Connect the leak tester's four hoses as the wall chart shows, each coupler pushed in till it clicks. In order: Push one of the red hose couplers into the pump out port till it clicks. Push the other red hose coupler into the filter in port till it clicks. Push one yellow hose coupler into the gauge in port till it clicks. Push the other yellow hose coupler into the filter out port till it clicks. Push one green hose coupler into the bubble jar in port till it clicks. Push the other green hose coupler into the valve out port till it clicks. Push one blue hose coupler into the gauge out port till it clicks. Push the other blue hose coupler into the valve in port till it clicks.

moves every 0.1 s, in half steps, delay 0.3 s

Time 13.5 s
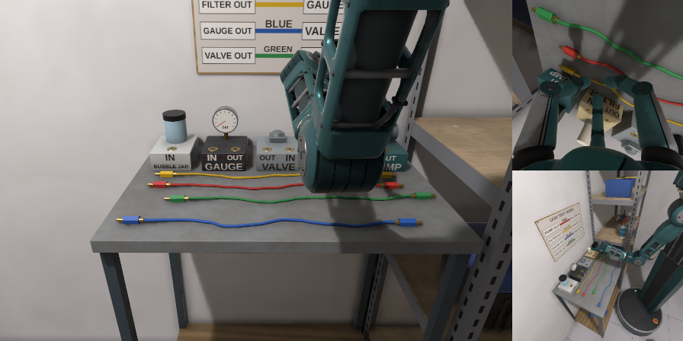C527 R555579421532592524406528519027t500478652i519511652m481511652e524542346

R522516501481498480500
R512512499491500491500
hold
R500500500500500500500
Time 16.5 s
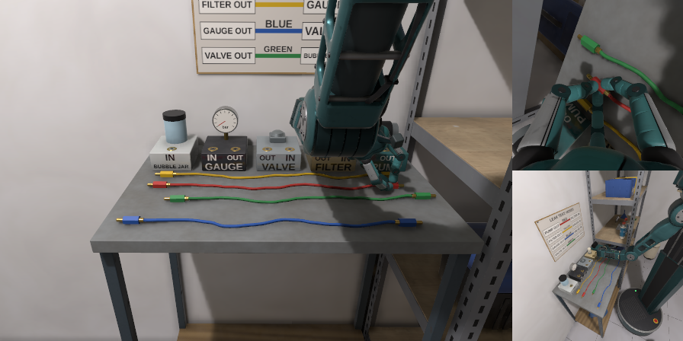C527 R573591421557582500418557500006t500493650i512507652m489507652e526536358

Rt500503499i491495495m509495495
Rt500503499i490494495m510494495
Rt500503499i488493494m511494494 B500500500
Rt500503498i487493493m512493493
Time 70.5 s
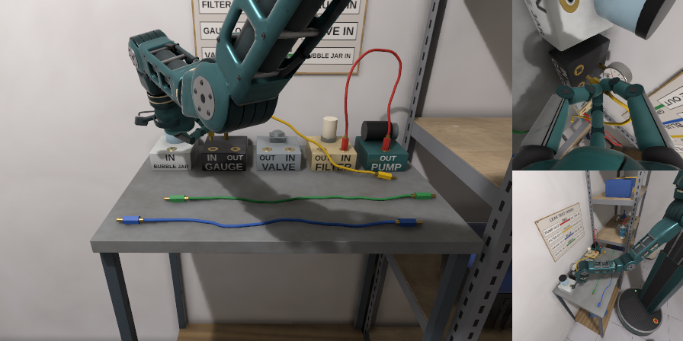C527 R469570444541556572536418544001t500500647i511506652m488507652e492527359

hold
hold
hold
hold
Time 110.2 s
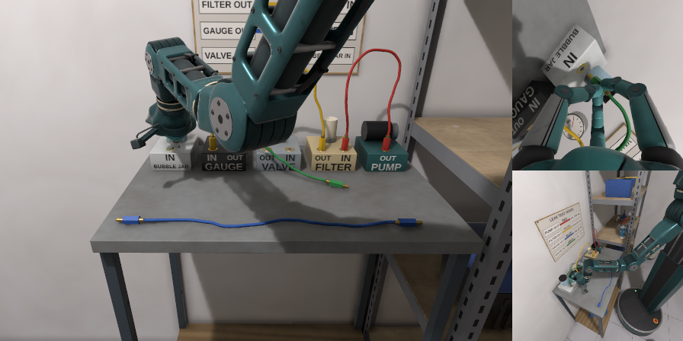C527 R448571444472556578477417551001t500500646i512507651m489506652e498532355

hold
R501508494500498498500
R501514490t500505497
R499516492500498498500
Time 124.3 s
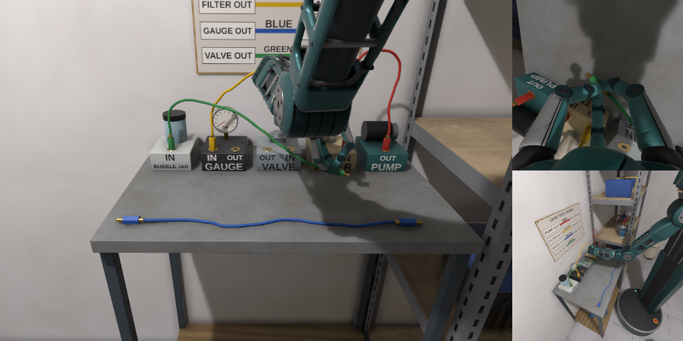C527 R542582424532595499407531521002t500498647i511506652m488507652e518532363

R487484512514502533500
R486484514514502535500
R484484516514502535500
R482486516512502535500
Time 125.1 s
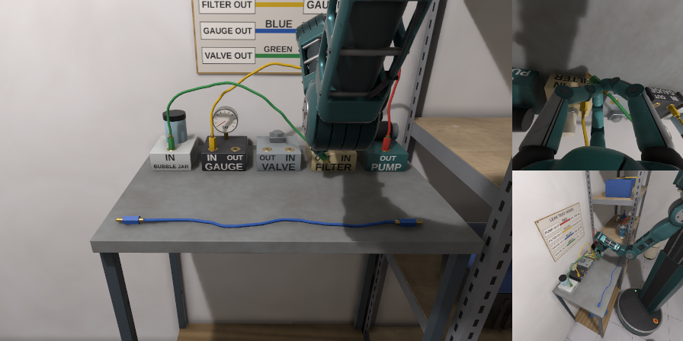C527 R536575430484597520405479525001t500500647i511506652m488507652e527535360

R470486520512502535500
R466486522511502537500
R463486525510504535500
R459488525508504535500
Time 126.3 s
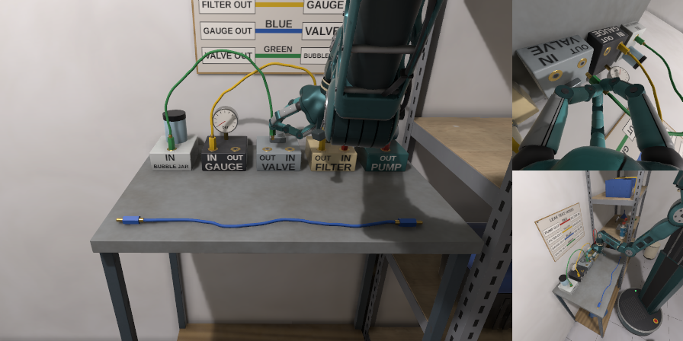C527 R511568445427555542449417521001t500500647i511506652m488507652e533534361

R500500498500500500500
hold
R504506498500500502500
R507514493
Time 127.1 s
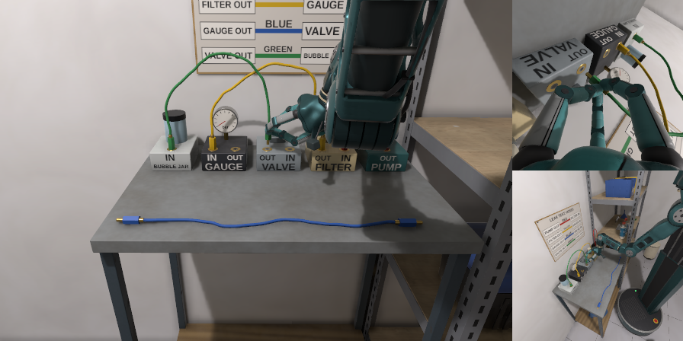C527 R510572445425551542454414521001t500500647i511506652m488507652e534534360

R497506504
R497502506
R497502506
R497502504
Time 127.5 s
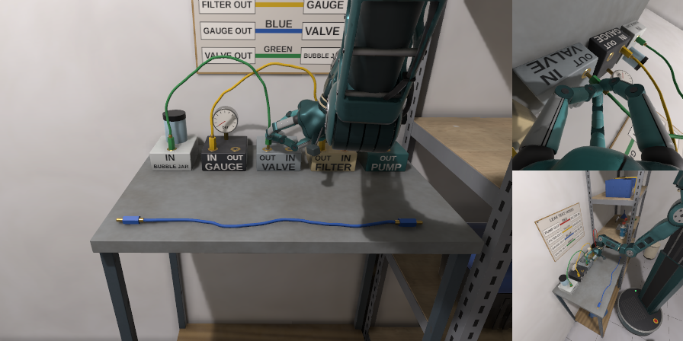C527 R509574445425550543454414521001t500500647i511506652m488507652e534535359

R498504502
R500506500
hold
R500506500m522487484
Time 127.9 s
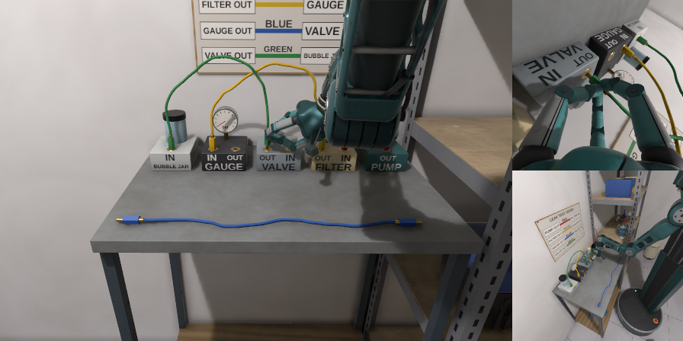C527 R509575446425550542454414521001t500500646i511506652m488507652e533534360

hold
hold
R500510500
R500516500t500503498i479488486m520489487
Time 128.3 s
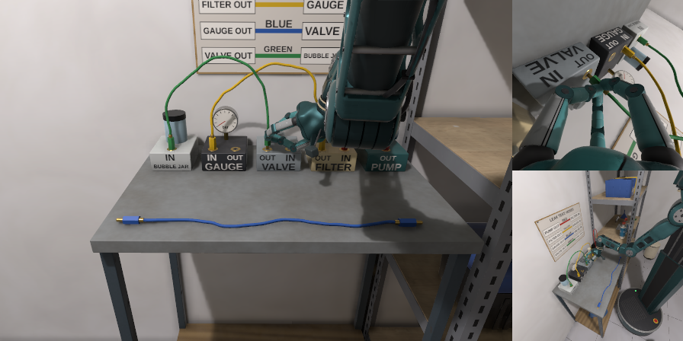C527 R509575446425550543454414521001t500500646i511506652m488507652e533534360

R500520498t500501499i481489487m518490488
R498518500i482490488m517490489
R498510500t500496502i487493492m512493493
R498504500t500489505i497498497m503498498
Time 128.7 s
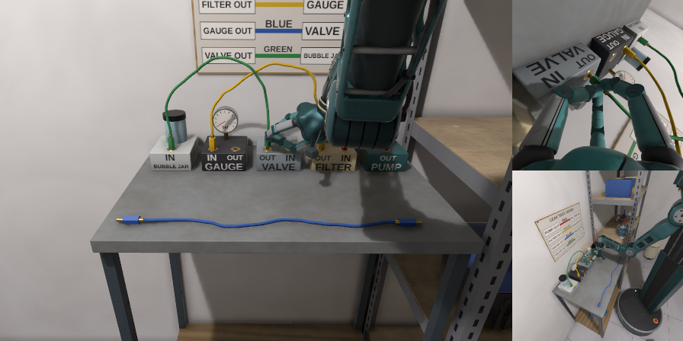C527 R509576446425550543454414520001t500500646i511506652m488507652e534534360

R498500500t500484506i504502500m497502500
Rt500486505i505503501m496502501
R500498500500500500500m496502501
R500496500500500498500t500495501
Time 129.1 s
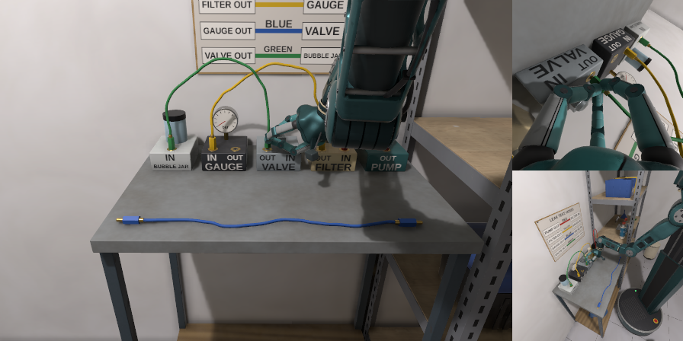C527 R509577446425550543454413520003t500497648i511506652m488507652e533534360

R496492500493500489500t500496501
R492484503485502478500
R493480505480502472500
R493480505480502470500t500501500
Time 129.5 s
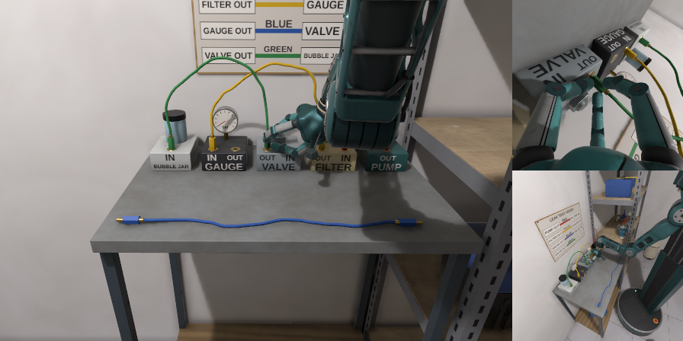C527 R509577446425551543453414521018t500483652i516509653m485509652e533534360

R491482505480502470500t500501500
R491484505480502470500
R493488505480502470500
R493490505482502472500
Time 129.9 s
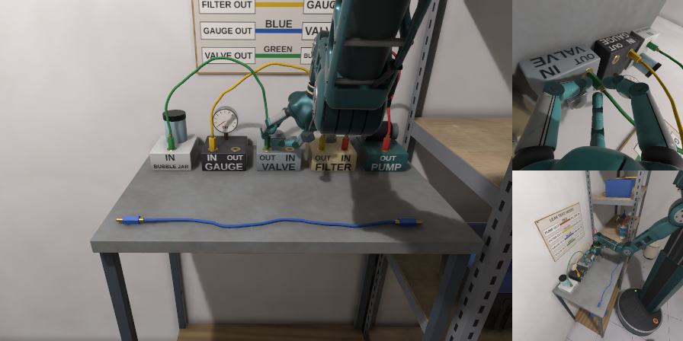C527 R508574447437568536439427532020t500481653i516509653m484509653e529530366

R494492503488502481500
hold
hold
R500500498t500503500i497498500m503499500
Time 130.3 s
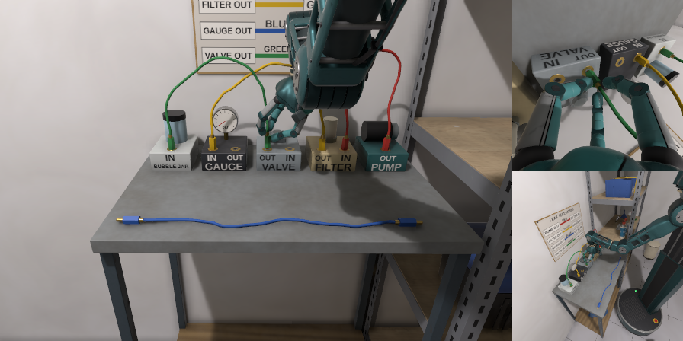C527 R507571447454585526426447542019t500482653i516509653m484509653e523524374

Rt500505500i495497500m504497500
Rt500505500
Rt500506500i494497500m505497500
Rt500505500i495497500m505497500
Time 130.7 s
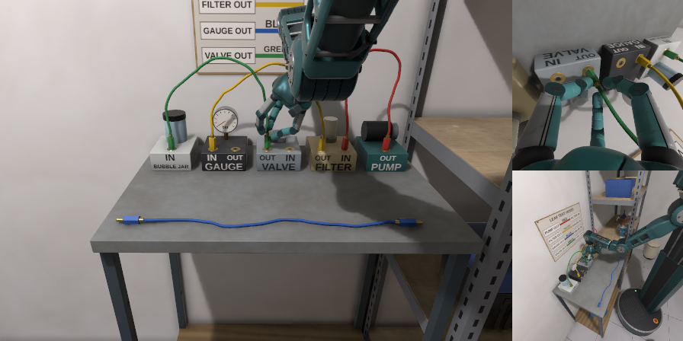C527 R507571447457587525425450543018t500483653i516509653m484509653e522522376

Rt500506500i494497500m505497500
Rt500506500i493496499m506497500
Ri492496499m507496499
Rt500503498i494497497m505497497
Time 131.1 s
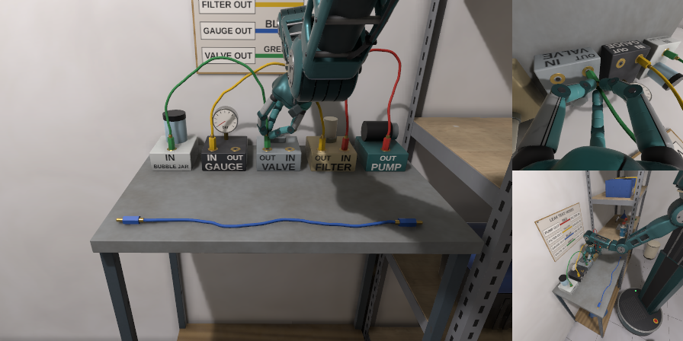C527 R507571447457587525425450543006t500489653i510506654m489506653e522522375

Rt500509496i488493493m511493494
Rt500510495i487492492m513493493
hold
hold
R498506500
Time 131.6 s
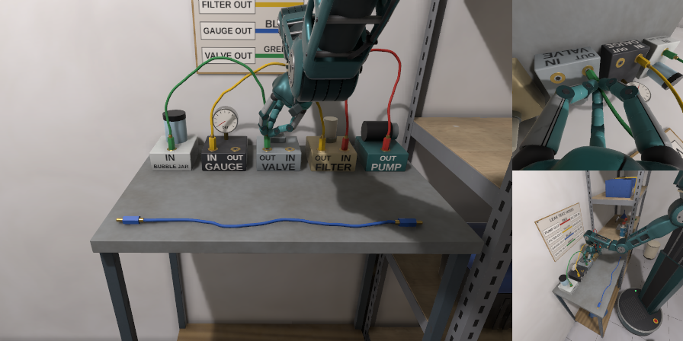C527 R507570447456587525425450543002t500492653i509505655m490506654e522522375

R498508500
R500510500
R500514500
R502518500
R502524498
R500528498
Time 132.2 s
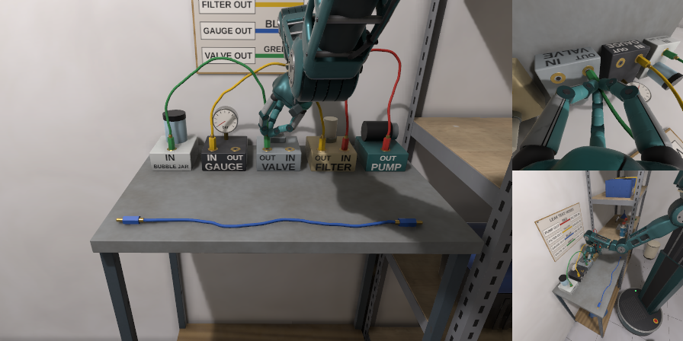C527 R507571447456587525425450543002t500493654i509505655m491505655e522522375

R498530498
R498534498
R496536499
R498532500
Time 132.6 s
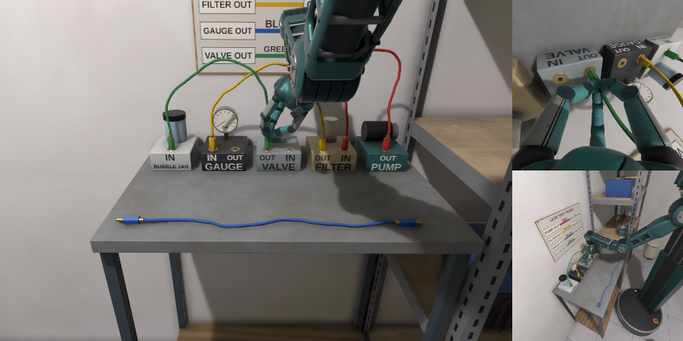C527 R508571447456586526425449542001t500494653i509505655m490506655e523523375

R498534500
R496532502
Ri485492492m514492492
Rt500504498i484491491m515491491
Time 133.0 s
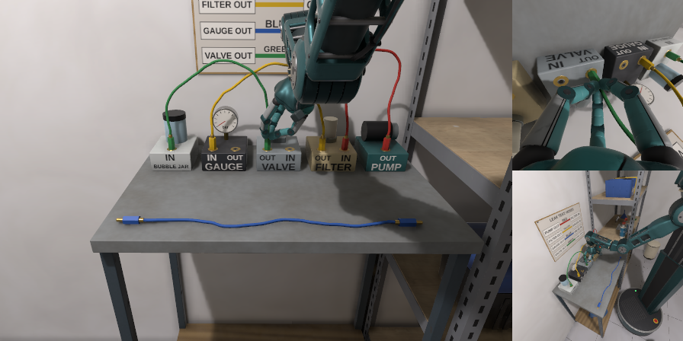C527 R508573447456586526425449542001t500496652i509505655m490506655e523523375

hold
R493524505t500505498i483490491m516491491
R493512505t500499500i489494493m510494493
R493500505t500487502i501501497m499500497
R493494505t500479502i509505498m492505498
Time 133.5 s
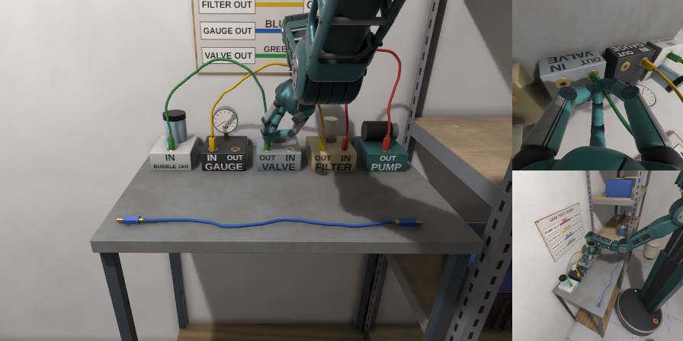C527 R508574446456586526425449542000t500500650i509505655m490506655e523523375

R494488503t500478502i511506498m490506498
R498484500t500488501i511506499m490506499
Rt500496500i506503500m495503500
R507496495503500506500i501501500m499501500
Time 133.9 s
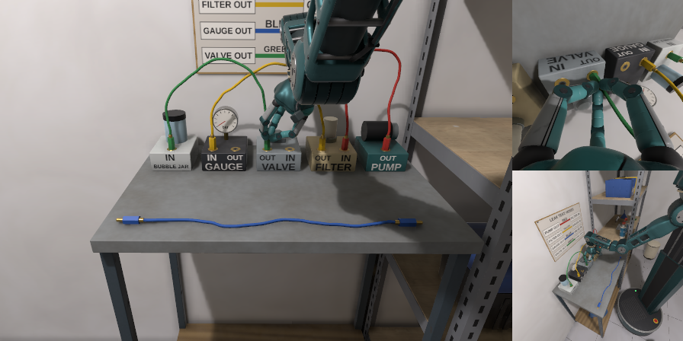C527 R508574447456587524425450543008t500489652i511506653m488507653e523523375

R515496492507500511500m501500501
R529494486510500519500
R534490480513502525500
R525492473513510525500
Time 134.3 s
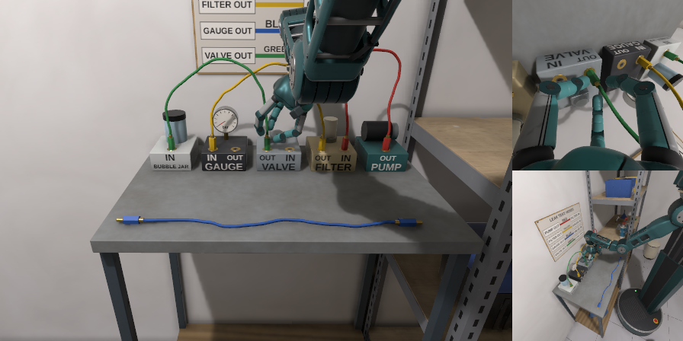C527 R507571446455586525426449543030t500477652i520512652m480512652e523523375

R504500469511520521500
R476514465503530524500
R453524461495540529500
R441526459488544532500
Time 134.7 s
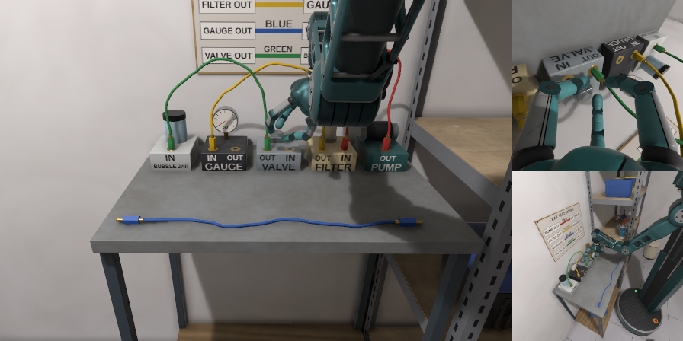C527 R513569443444575534436434540028t500477652i519511652m480511653e529530366

R440524457484544530500
R440520457479544529500
R443518459475544527500
R443514461473542524500
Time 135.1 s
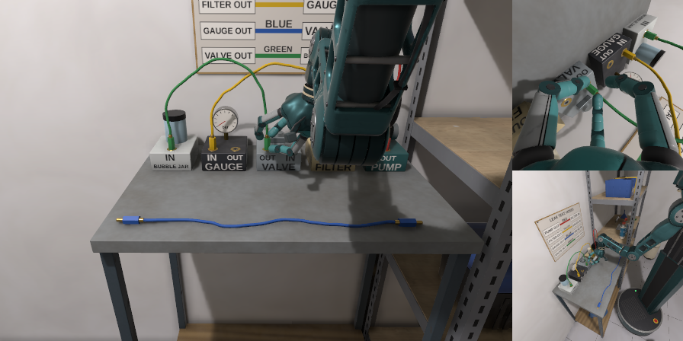C527 R505573435442565548462425555028t500477652i519511652m480511653e528538353

R443512461470542522500
R447510460468542522500
R449508460466540522500
R451504462466540520500
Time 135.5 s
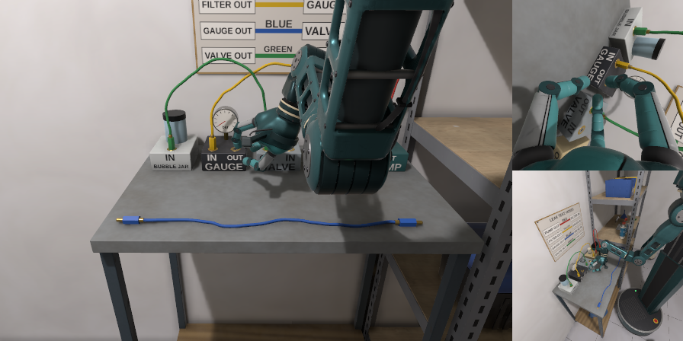C527 R492576427447563556497433574028t500477652i519511652m480511653e525542343

R453504461466540518500
R453502461464540517500
R453500459462538517500
R455498461462538519500
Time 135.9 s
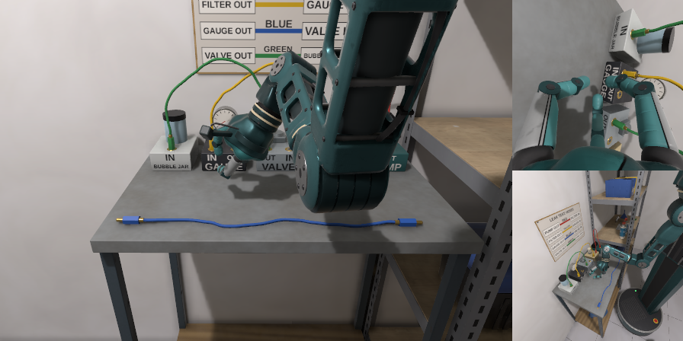C527 R481578418454569555530454583028t500477652i519511652m480511653e523544337

R459498461462536519500
R461498460462536517500
R461496460460536517500
R461496462460534517500
